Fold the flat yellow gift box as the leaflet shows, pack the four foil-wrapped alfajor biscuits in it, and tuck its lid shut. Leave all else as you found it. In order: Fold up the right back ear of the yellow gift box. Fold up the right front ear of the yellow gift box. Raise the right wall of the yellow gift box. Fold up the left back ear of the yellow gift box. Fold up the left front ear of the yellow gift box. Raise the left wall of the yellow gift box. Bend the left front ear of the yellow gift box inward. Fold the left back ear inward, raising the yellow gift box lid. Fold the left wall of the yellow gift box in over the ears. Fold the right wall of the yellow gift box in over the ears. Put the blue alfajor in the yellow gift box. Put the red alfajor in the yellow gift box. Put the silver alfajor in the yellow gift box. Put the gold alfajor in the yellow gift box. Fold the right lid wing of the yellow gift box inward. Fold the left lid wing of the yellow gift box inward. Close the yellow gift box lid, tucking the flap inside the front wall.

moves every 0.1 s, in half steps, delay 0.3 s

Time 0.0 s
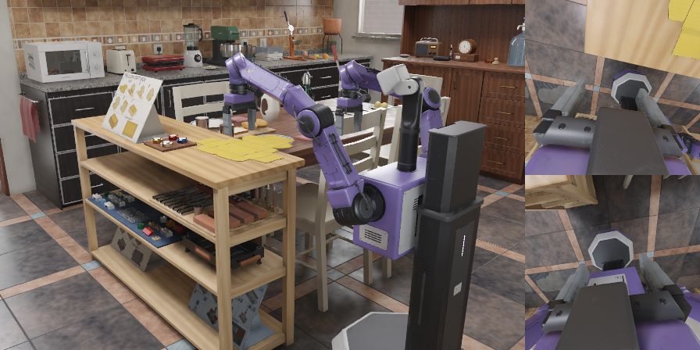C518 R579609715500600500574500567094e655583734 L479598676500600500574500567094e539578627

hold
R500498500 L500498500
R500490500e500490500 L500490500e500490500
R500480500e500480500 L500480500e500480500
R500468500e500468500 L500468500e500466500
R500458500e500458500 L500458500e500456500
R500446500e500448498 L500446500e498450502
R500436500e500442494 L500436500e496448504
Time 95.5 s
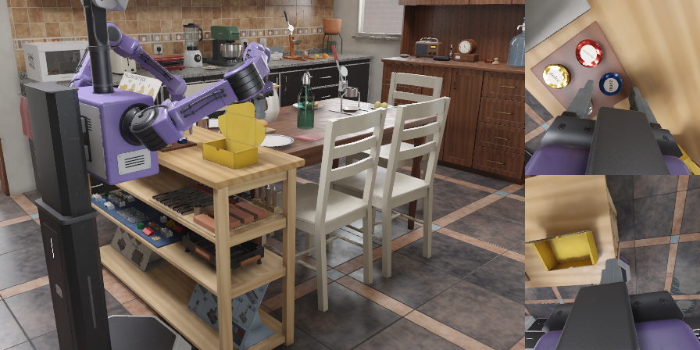C518 R497589690505599515568507427000e487544599 L411626787501596527600500496066e355522735

L502530502
L500514500502500500497
hold
L498500498500500500497
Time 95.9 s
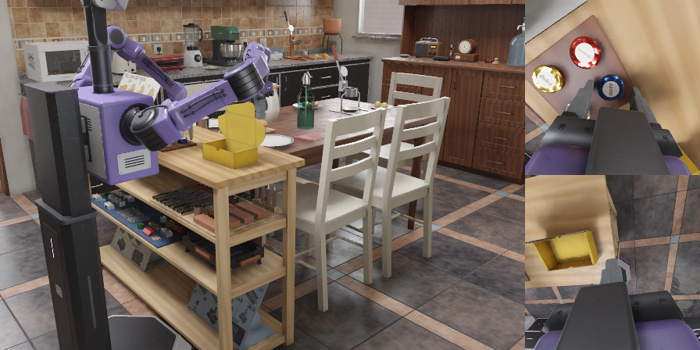C518 R497589691505599515568507427000e487544599 L411633787501596527600500496066e358525737

hold
L500500500500500500497
hold
L500500500500500500497
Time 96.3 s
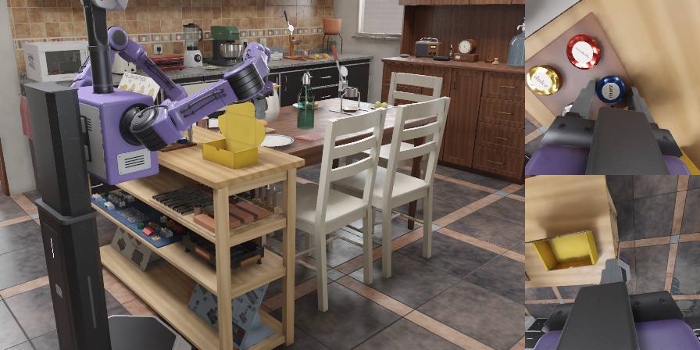C518 R497589690505599515568507427000e487544599 L411635787501596528600500496060e360525737

hold
L500500500500498500497
hold
L500500500500500500497
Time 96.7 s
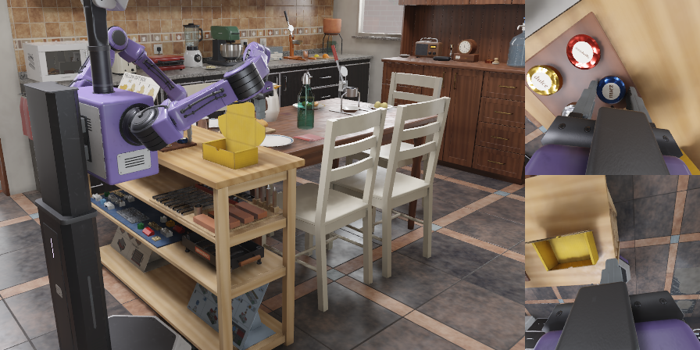C518 R497589690505599515568507427000e487544599 L411635787501596527600500496054e360525737

hold
L500500500500500500497
hold
L502494498500502500497
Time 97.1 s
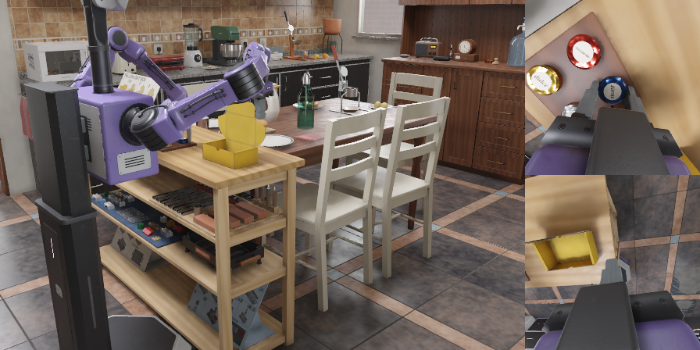C518 R497589690505599515568507427000e487544599 L411635787501596527600500496049e360525737

L510462488500508500497
L523428475500518500500e463474485
L538420457500530500497e463472483
L548436442500540500500e472480487
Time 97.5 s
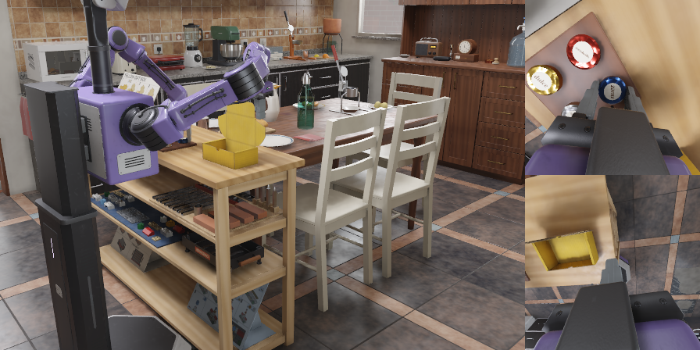C518 R497589691505599515568507427000e487544599 L412634787501596527600500496047e360525737

L557462434500544500500e486488491
L561476432500546500500
L561480432500548500500
L561480432500548500500
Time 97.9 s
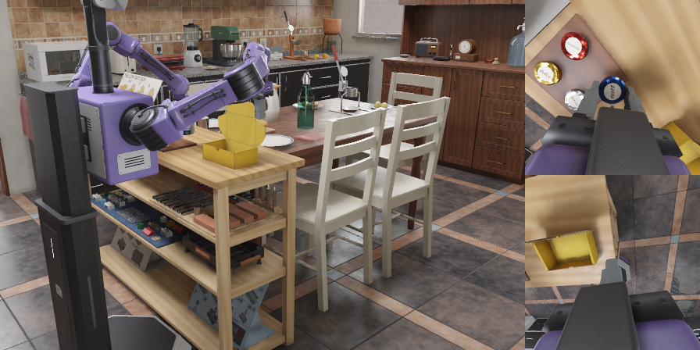C518 R497589690505599515568507427000e487544599 L418623780506596527598500480047e355521734

L561480430500548500500
L563480428498548500500
L573482421498548500500e518508505
L584484409498546500500e532512499
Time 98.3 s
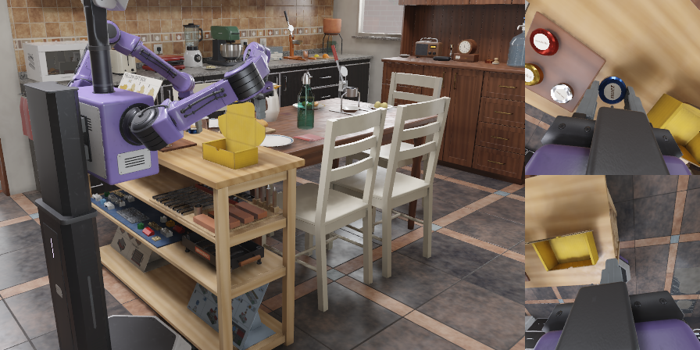C518 R497589691505599515568507427000e487544599 L428620769512596525589500454047e355520733

L598490398500536500500e559512484
L610494388500524498500e579514467
L619500383500512498500e596516454
L621504381e602524444
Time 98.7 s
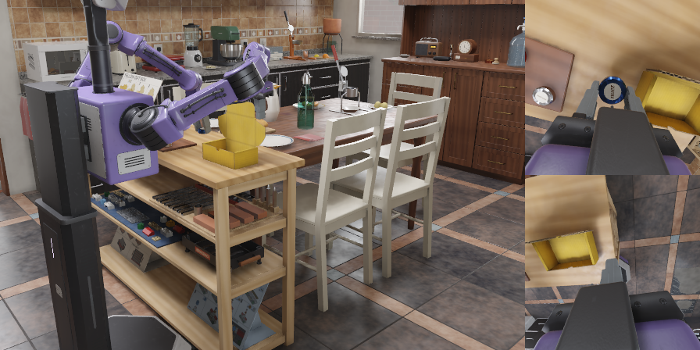C518 R497589691505599515568507427000e487544599 L440617757518596520574500433047e358521733

L621506383
L619506385
L604506398
L585504417
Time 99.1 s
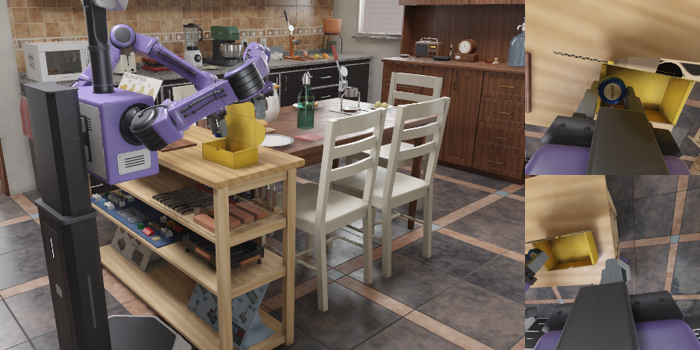C518 R497589690505599515568507427000e487544599 L461617736519596519568501427047e376525724

L552502448
L527502475
hold
L502500500
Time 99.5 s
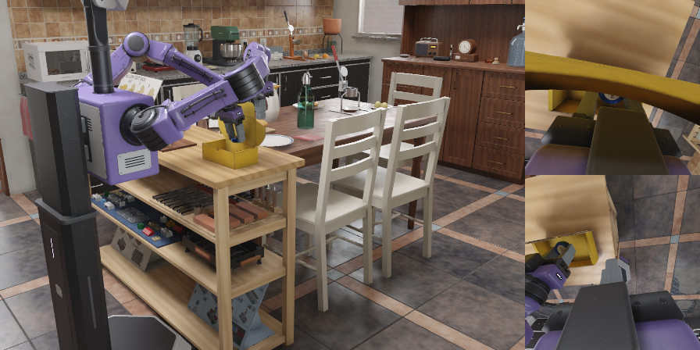C518 R497589690505599515568507427000e487544599 L477618722519596519568501427047e389531715

hold
L500498500500502500500
hold
hold
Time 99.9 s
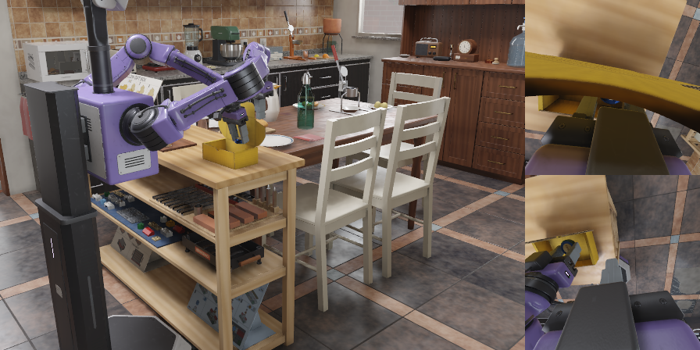C518 R497589691505599515568507427000e487544599 L478618721520596519568500427047e390532714

hold
L502532504e512516508
L506562506
L506590506
L506592506
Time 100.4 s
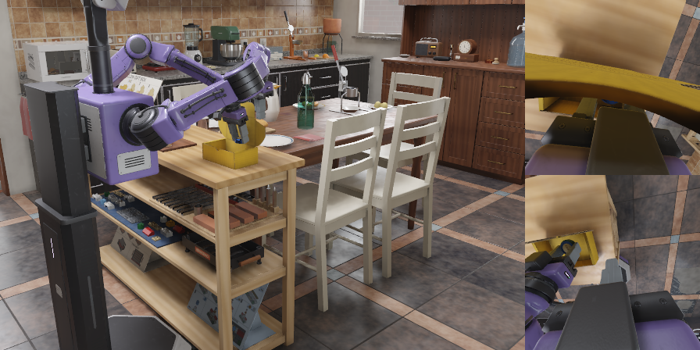C518 R497589690505599515568507427000e487544599 L478618721520596519568500427047e390532715

L504578502
L502558502
L500534500
L498516500500500500509
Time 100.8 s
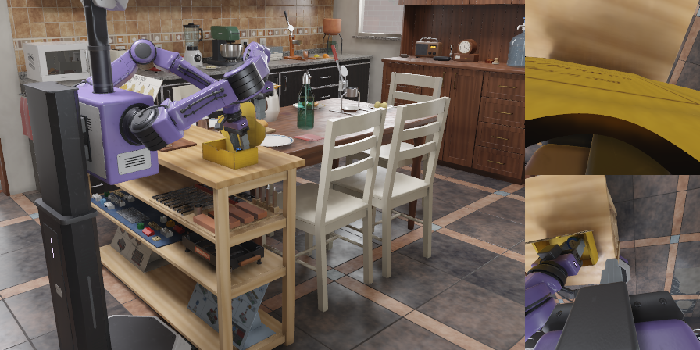C518 R497589691505599515568507427000e487544599 L479629722520596519568500427047e394537716

hold
hold
hold
L500490500
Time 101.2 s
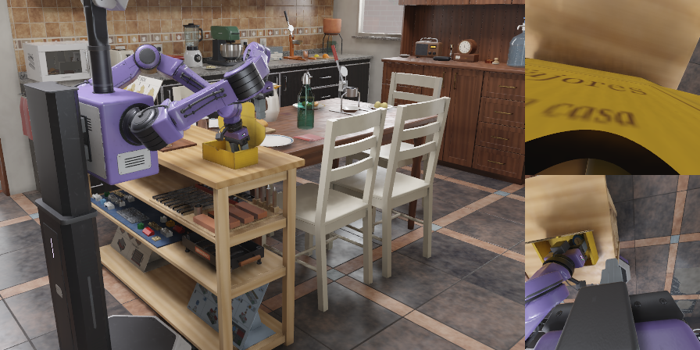C518 R497589690505599515568507427000e487544599 L479637722520596519568500427049e396540715

L498448498
L490402500e464454507
L469380517e441436518
L444390540500500500504e425432533
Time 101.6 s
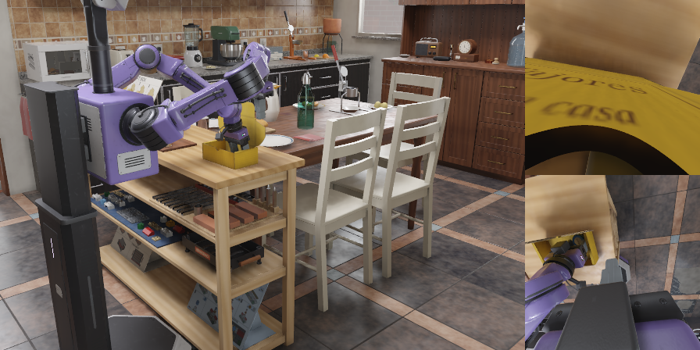C518 R497590690505599515568507427000e487544599 L479635722520596519568500427056e396539715

L417426571e414438547
L398462594e406448558
L386486608e401460564
L382496611500498502505e399470564
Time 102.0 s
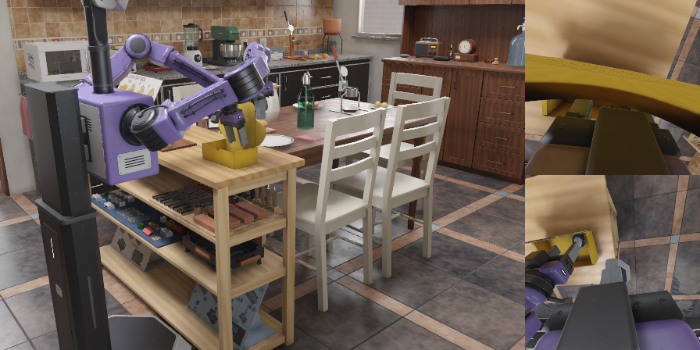C518 R497589690505599515568507427000e487544599 L472617726521596519568500426060e385529719

L382500611
L382502611500496502500
L383508614500488500500
L387514614500476502500e417496537
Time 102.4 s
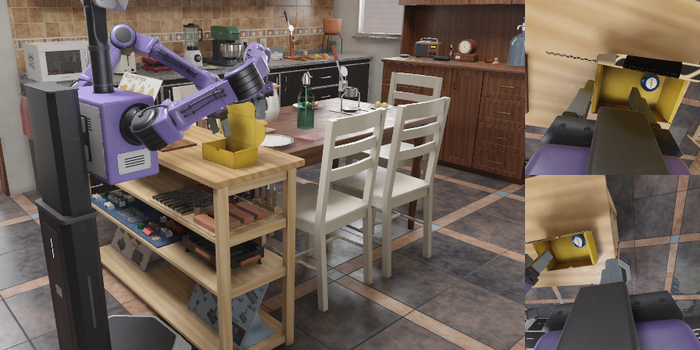C518 R497589691505599515568507427000e487544599 L456615742521596519568500427065e373524726

L394520610500464502500
L398522608500458502500
L402524606500454502500
L404524604500454500500e463504517
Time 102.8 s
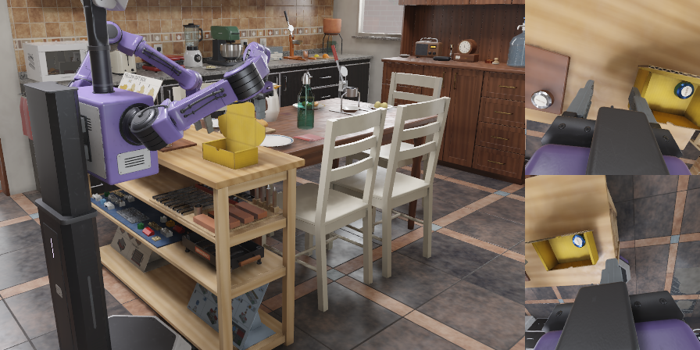C518 R497589690505599515568507427000e487544599 L437617759519596520573500432065e357521734

L404524604500454500500e467508517
L404524604500454500500e469510519
L404524604500454502500e477514519
L408522602500454502500e481514519
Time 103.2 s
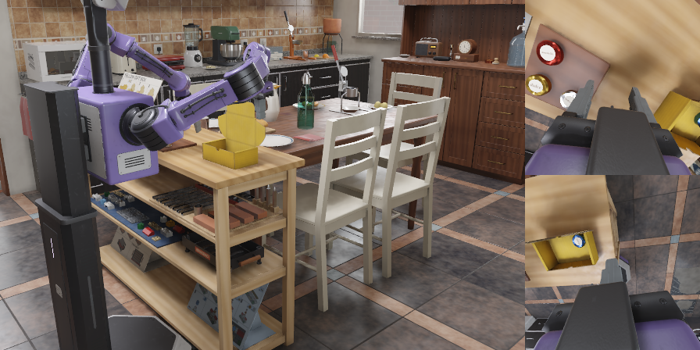C518 R497589690505599515568507427000e487544599 L419621778513596524589499455065e347522738

L418520589502460502500e485516519
L433516571502468500500e489514516
L458510544502480500500
L479504523
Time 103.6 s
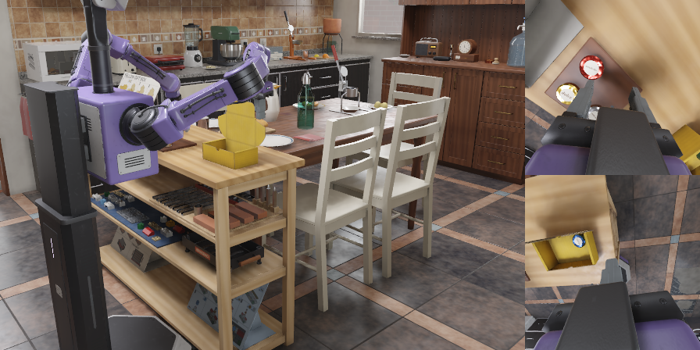C518 R497589690505599515568507427000e487544599 L406624793507596526597499476065e344524740

hold
hold
hold
hold
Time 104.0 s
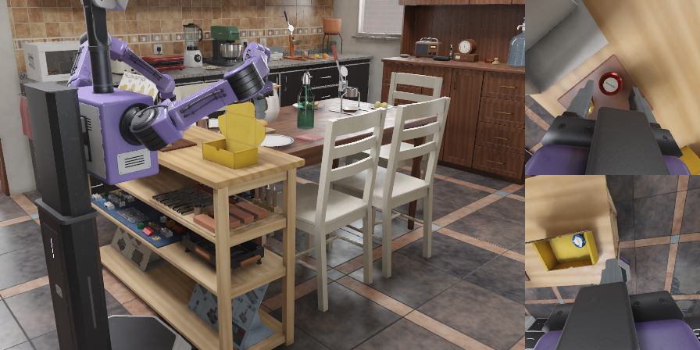C518 R497589691505599515568507427000e487544599 L399626800504596527599500487065e342526742

L500522500
L500542502
L500554502
L500548504
L500530502
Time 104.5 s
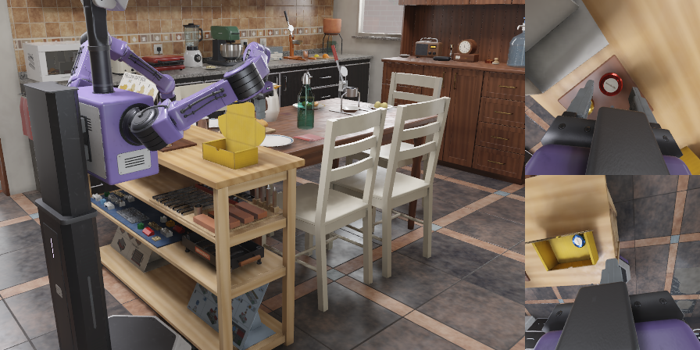C518 R497589690505599515568507427000e487544599 L399627800504596527599500487065e344526743

L500514500500500500497
hold
hold
L500500500500500500497
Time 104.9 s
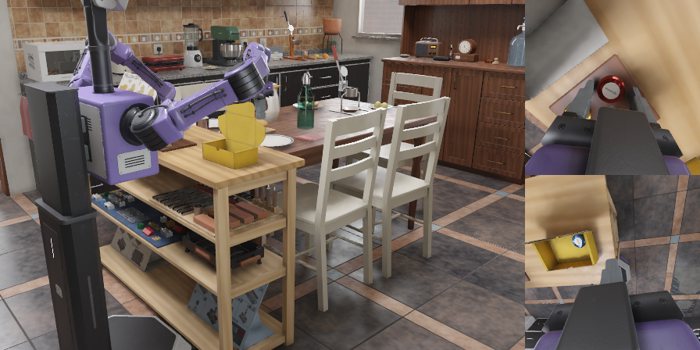C518 R497589691505599515568507427000e487544599 L399634801504596527599500487065e347529744

hold
L500500500500500500497
hold
L500498500500500500497
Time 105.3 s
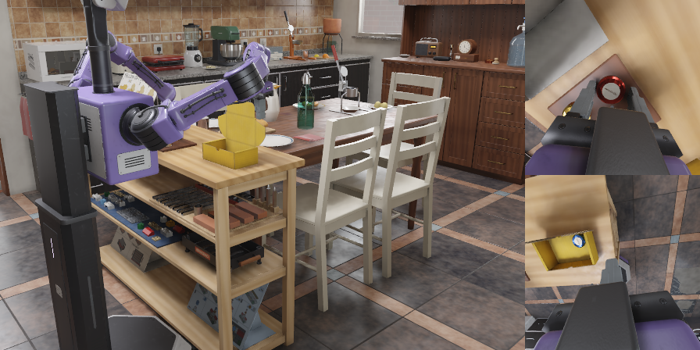C518 R497589690505599515568507427000e487544599 L399635801504596527599500487059e347529744

hold
L500500500500500500497
L500500500
L500500500500500500497
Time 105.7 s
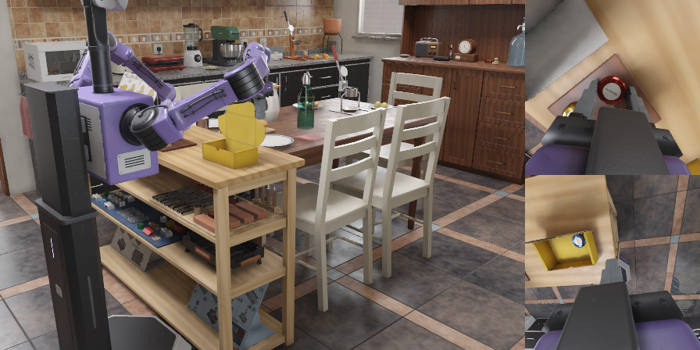C518 R497589690505599515568507427000e487544599 L399635801504596527599500487053e347529744

hold
L500500500500500500497
hold
L500500500500500500497
L502492498500500500497
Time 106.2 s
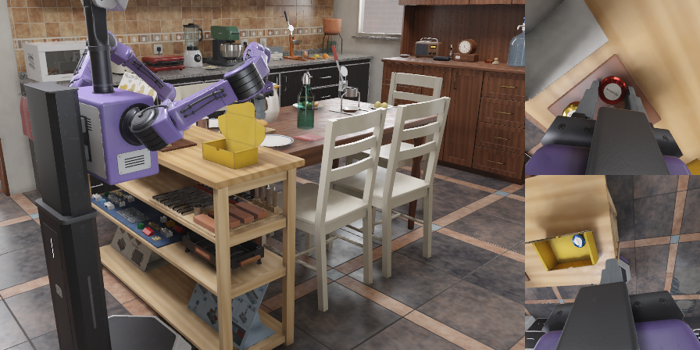C518 R497589690505599515568507427000e487544599 L399635801504596527599500487048e347529744

L513460484500506500497e484484489
L529426467500514500500e475472477
L552422440500526500497e481468471
L571438417500536500500e497472470
L586462403500542500500e513480474
L592474398500544500500e523486479
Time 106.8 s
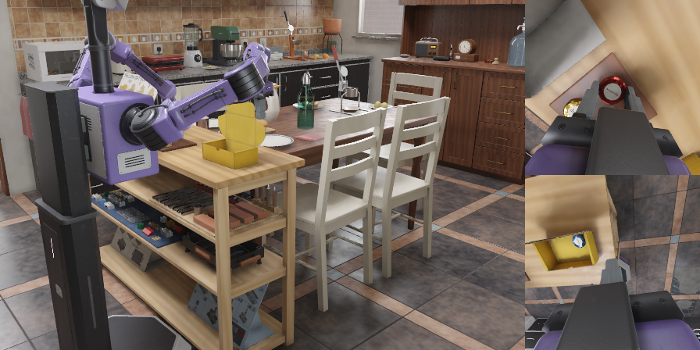C518 R497589691505599515568507427000e487544599 L401630799504596527599500485047e345527743

L592480396500544500500e527490483
L592480396500546500500
L590480395498546500500
L592480396498546500500
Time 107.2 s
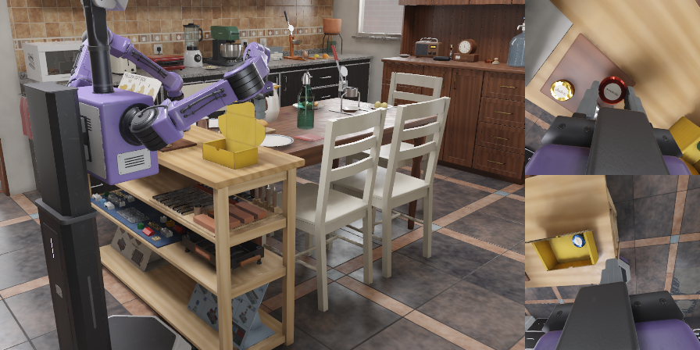C518 R497589690505599515568507427000e487544599 L413622785510596526593500464047e346523738

L598482394498542500500e547502488
L604484390500538500500e559506482
L608492388500528500500e575508475
L612496388500520498500e587512463
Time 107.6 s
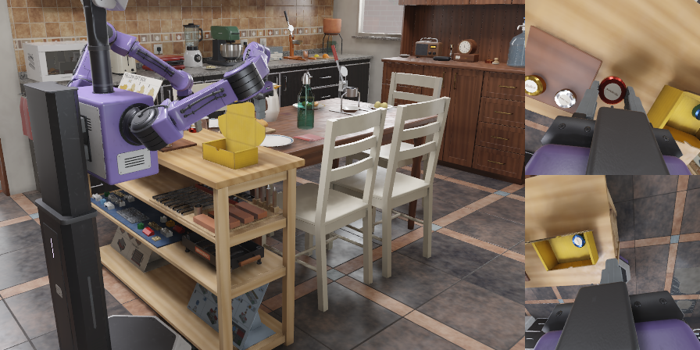C518 R497589690505599515568507427000e487544599 L429618768516596523581500442047e351521736

L616504390e598516456
L614506392e600524450
L602508406
L583506425
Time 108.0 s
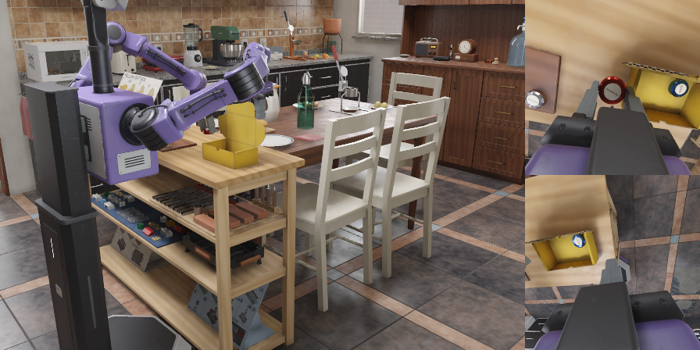C518 R497589690505599515568507427000e487544599 L448616749519596520569501427047e367523730

L552504454
L527502477
hold
hold
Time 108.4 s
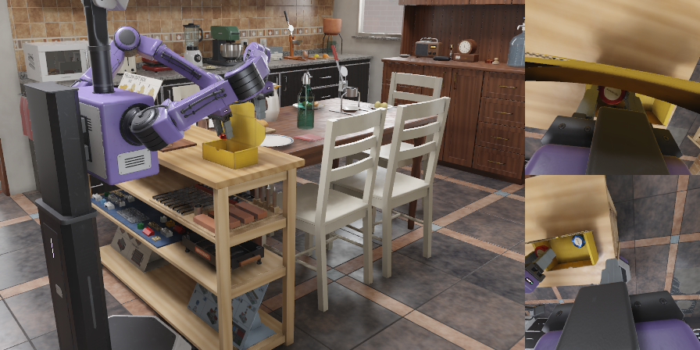C518 R497590690505599515568507427000e487544599 L465618734520596519568501427047e380527723

hold
hold
hold
L498498502
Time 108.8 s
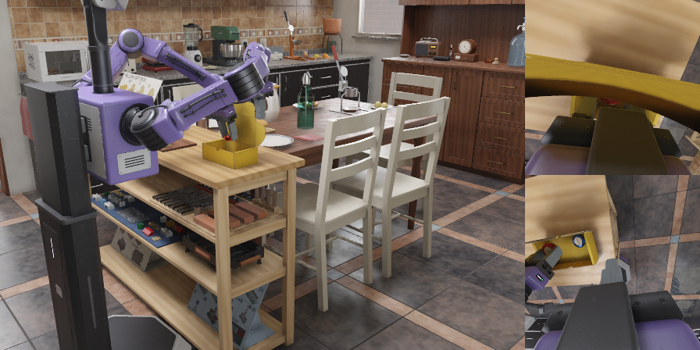C518 R497589690505599515568507427000e487544599 L467618733520596519568500427047e381527722

hold
hold
L500498502
hold
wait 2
